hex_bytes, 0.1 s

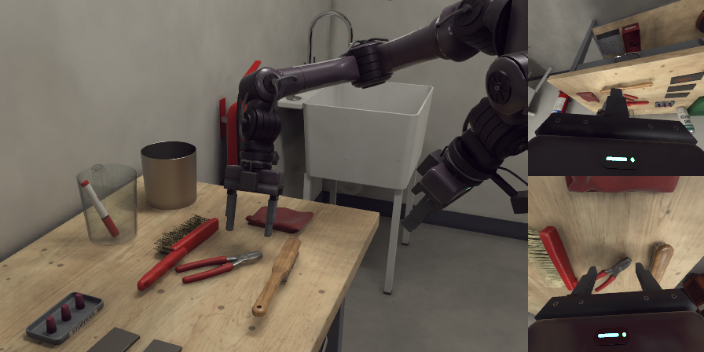R -27 525 1015, -11 94 -33, 95 0 -30, 70. L 227 386 769, -39 85 36, -68 0 -74, 0. Camera 582, 0 38 93, 100 -1 0

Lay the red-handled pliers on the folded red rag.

7C17F681A8468018C85C1800801800800800800FF8
